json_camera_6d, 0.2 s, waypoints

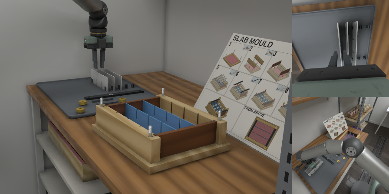R -194 -131 1493, -2 96 29, 88 -12 47, 18. Base. Camera 400, 2 -96 -29
{"arm": {"position": [-0.194, -0.131, 1.493], "rotation": [-0.482, -0.259, 0.837, 0.876, -0.121, 0.467], "gripper": 0.018}, "base": [0.000, 0.000, 0.000]}

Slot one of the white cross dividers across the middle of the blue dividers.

{"arm": {"position": [-0.194, -0.118, 1.496], "rotation": [-0.482, -0.259, 0.837, 0.876, -0.121, 0.467], "gripper": 0.018}, "base": [0.000, 0.000, 0.000]}
